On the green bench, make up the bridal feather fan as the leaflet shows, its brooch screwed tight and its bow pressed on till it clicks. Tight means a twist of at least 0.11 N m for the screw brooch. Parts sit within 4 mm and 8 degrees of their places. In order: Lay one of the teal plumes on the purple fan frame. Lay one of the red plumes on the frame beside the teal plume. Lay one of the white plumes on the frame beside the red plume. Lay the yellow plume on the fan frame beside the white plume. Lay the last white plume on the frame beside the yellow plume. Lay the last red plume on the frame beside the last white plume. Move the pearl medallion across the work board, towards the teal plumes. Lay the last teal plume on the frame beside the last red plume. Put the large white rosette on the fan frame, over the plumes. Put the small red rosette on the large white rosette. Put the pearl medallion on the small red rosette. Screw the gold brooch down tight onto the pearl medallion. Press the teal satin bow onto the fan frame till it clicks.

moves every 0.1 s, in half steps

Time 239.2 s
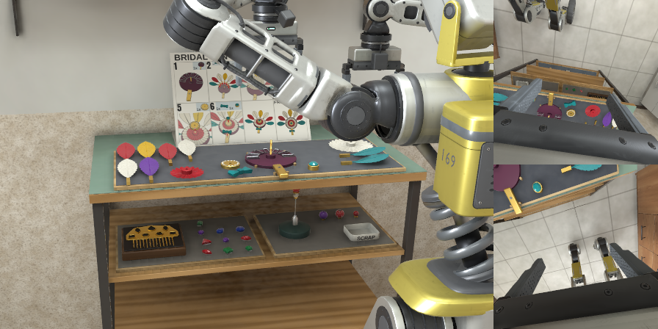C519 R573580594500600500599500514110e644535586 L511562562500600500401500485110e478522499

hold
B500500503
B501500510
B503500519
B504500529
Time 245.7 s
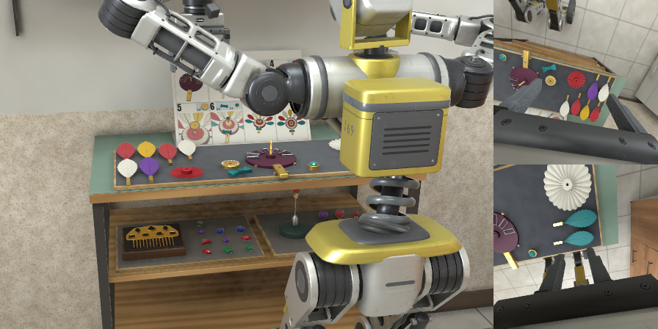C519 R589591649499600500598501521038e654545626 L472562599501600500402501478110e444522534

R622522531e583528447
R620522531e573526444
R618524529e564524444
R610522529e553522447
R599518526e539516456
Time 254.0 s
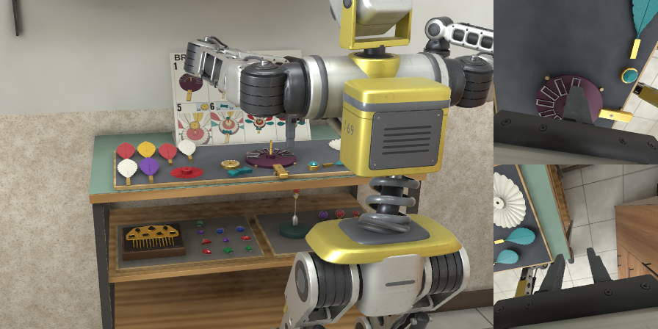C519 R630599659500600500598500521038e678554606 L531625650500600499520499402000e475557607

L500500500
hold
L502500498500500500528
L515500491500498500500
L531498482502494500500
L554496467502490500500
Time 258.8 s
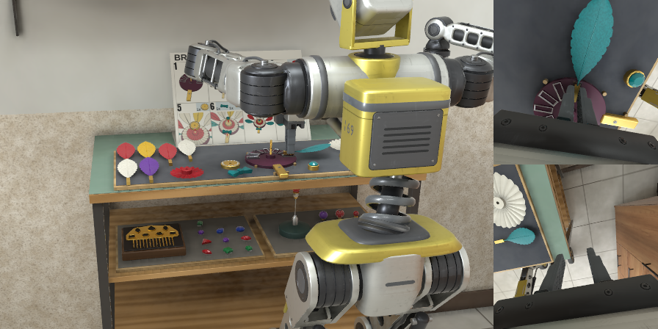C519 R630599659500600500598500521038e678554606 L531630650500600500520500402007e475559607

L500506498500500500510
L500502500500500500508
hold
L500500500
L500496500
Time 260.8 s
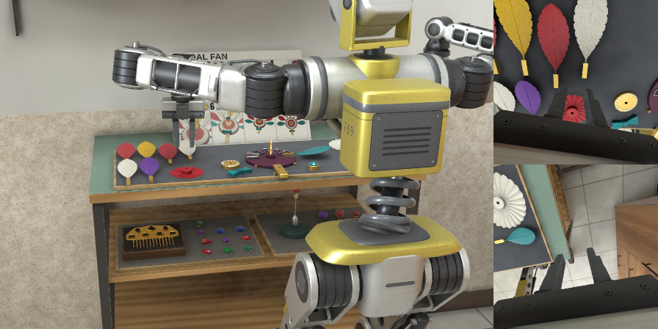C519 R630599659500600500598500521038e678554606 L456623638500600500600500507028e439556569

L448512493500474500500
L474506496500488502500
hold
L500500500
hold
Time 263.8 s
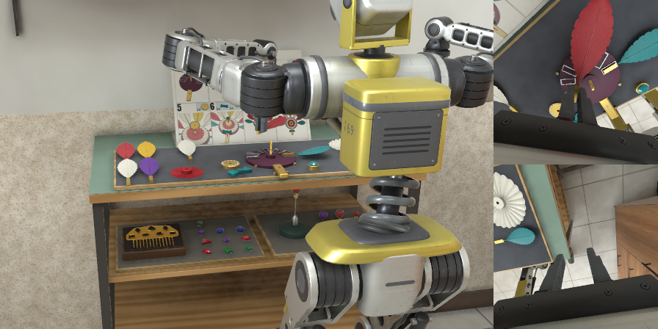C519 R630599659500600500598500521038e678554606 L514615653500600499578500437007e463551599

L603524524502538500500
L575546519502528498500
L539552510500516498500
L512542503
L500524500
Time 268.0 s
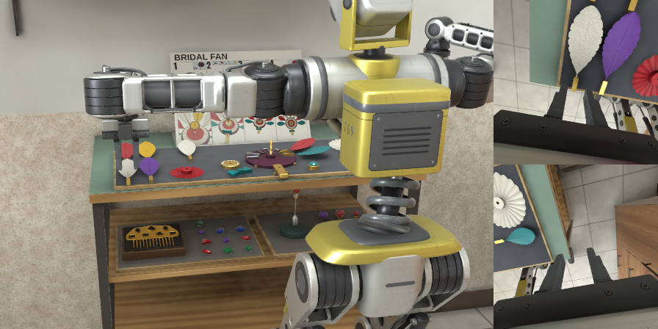C519 R630599659500600500598500521038e678554606 L427625602500600500599500517028e434561530

L500500500
hold
L500502500
L500512502500498500500
L500526502500496500500
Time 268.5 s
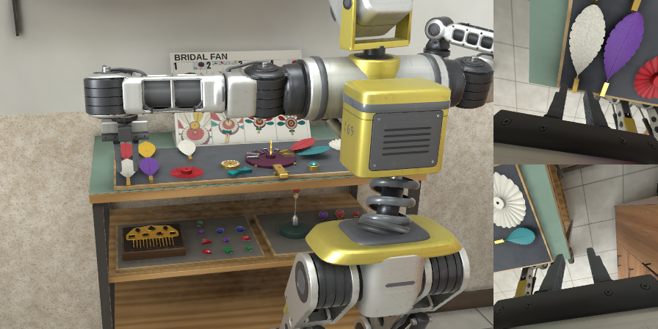C519 R630599659500600500598500521038e678554606 L427627602500600500598500518028e434561530

L500534502500496500500
L500536500500496500500
L500524502
L500510502500500500472
L500502500
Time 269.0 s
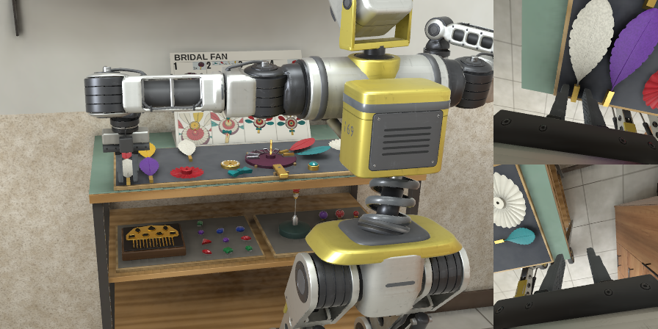C519 R630599659500600500598500521038e678554606 L427633602500600500598500520009e434562532

hold
hold
L500498500
L500482500
L506464502
L531450518500506500500
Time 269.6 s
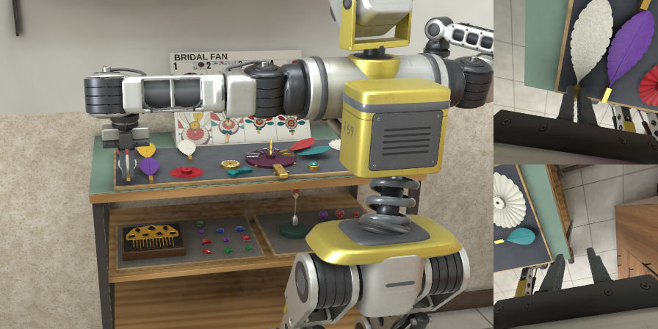C519 R630599659500600500598500521038e678554606 L427629602500600500598500520007e434561531

L560448538500510500500
Re498500500 L587466555500514500500e497480554
L604486562500518500500e500476574
L610496567500520500500
L612502567500520498500
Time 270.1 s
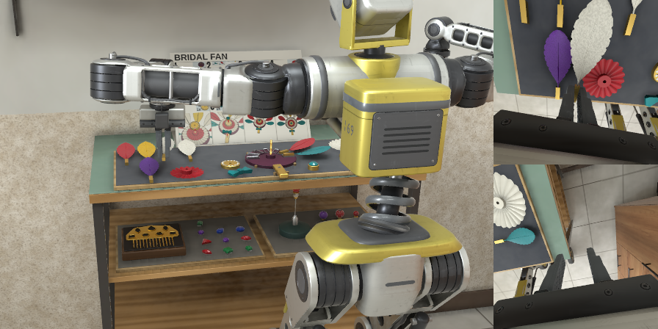C519 R630599659500600500598500521038e678555606 L451621617499600500600501506007e434557547

L612502567500518498500
L610500567500518500500
L610500567500518500500e540484607
L612500567500518498500e548486603
L610502569502518498500e558494602
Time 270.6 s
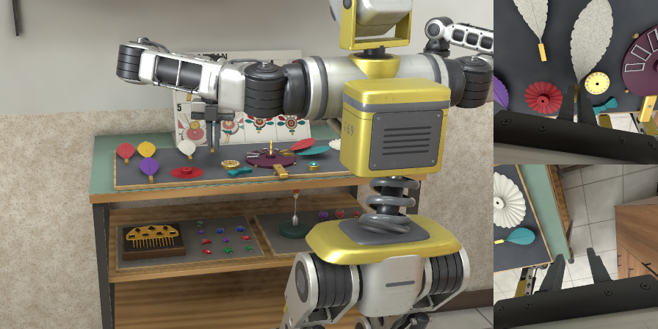C519 R630599659500600500598500521038e678555606 L482622635500600499599500488007e443553576

L610506567502518500500e566500596
L610508567500518500500e579500593
L610508567500516500500e585506585
L602510562502514500500
L591512554502514500500
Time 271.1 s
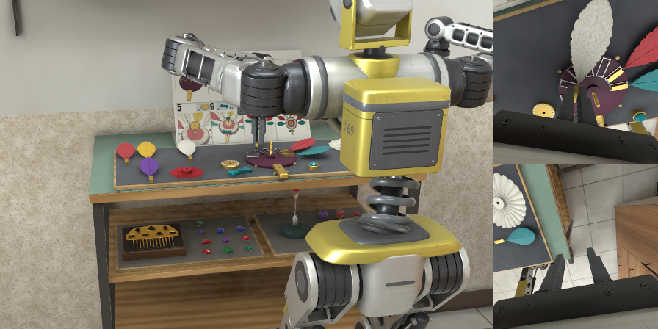C519 R630599659500600500598500521038e678555606 L512624653499600499596500473007e465555601

L566510540502510498500
L542508527502506498500
L519504513
L506500504500500500500
hold
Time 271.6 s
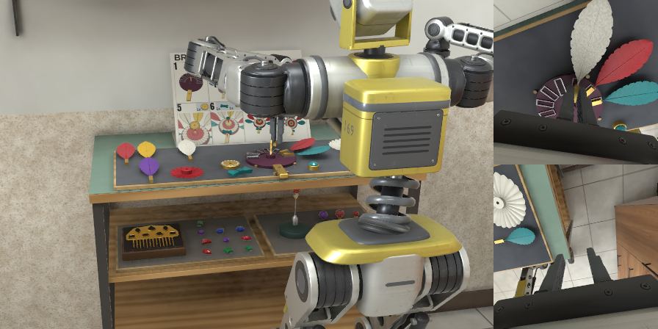C519 R630599659500600500598500521038e678555606 L523625660500600500595500468007e475557607

L498500500
hold
hold
hold
L498500500
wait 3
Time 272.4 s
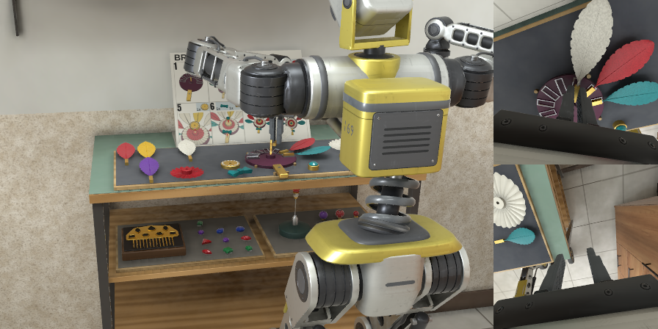C519 R630599659500600500598500521038e678555606 L522625660500600500595500468007e475557607

L500512502
L500522502
L500524500
L500520500
L500514500
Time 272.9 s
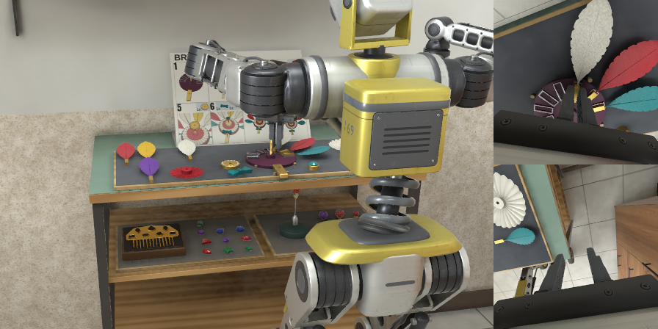C519 R630599659500600500598500521038e678555606 L522630660500600500595500468007e475559607

L500506500500500500510
L500502500500500500508
hold
hold
L500496500
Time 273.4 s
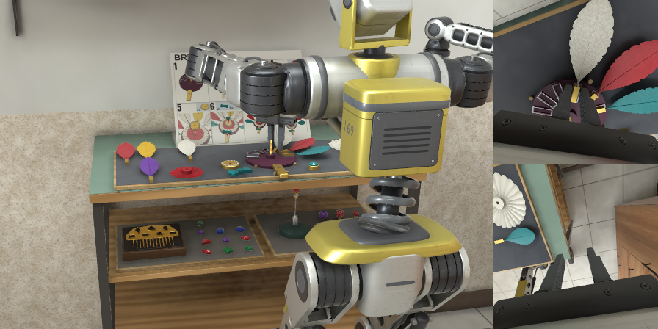C519 R630599659500600500598500521038e678555606 L522631660500600500595500468015e476560607

L496480500
L486464497500498500500
L451462489500492500500
L413468481500484500513
L383482475500480500500
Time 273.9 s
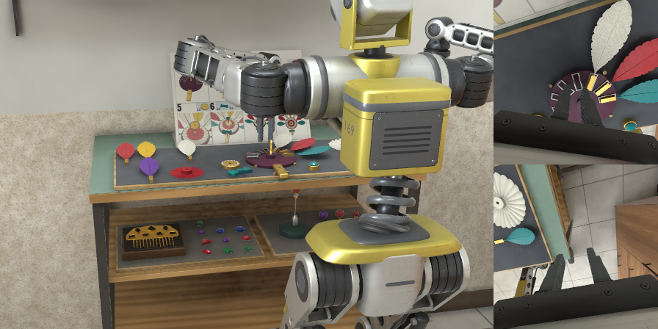C519 R630599659500600500598500521038e678555606 L512623658500600500597500474028e467556602

L371496472500478500500
L368504470500476500500e430494436
L368504470500476500500
L368504470498476500500
L365504472498476502500
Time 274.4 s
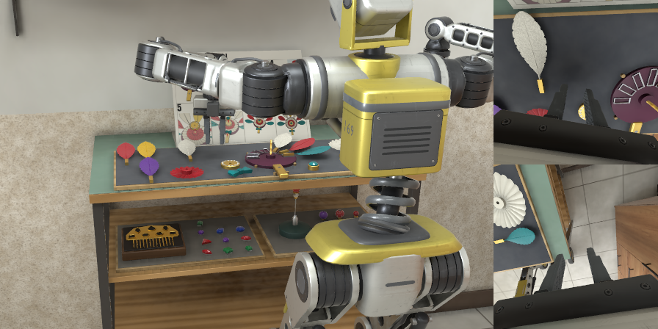C519 R630599659500600500598500521038e678555606 L475623650500600500600500496028e448555584

L367506472500476502500
L370504470500478500500
L375504472500478500500
L389504475500480502500
L417502483500486502500
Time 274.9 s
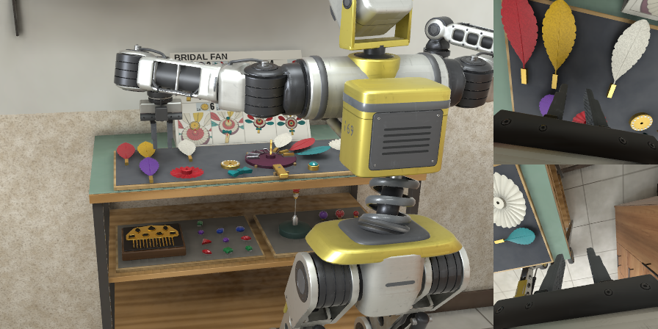C519 R630599659500600500598500521038e678555606 L441624642500600500598500517028e440557571

L447500489500490500500
L474500494
hold
hold
hold
hold
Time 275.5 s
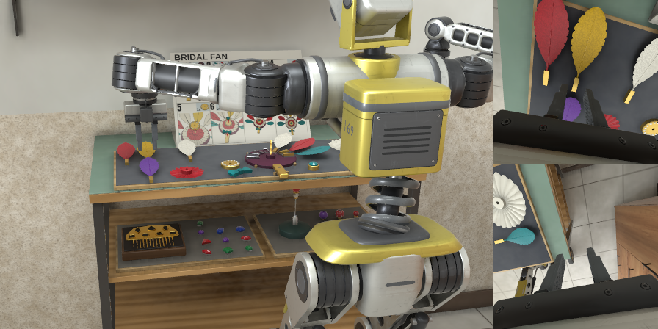C519 R630599659500600500598500521038e678555606 L433625641500600500598500522028e439558569

hold
L502500502
hold
hold
hold
L500514500500502500500
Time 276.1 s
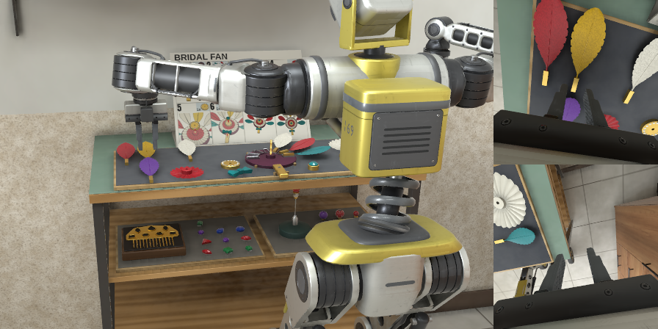C519 R630599659500600500598500521038e678555606 L434625641500600500598500521028e440558570

L500528500e504500508
Re500496500 L498536500500502500500e504504508
L498532502
L498524500
L500512500500500500472
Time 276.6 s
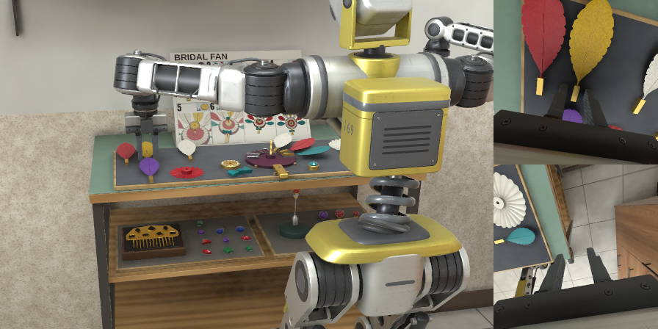C519 R630599659500600500598500521038e678554606 L433633641500600500598500520028e440560571

hold
hold
hold
hold
hold
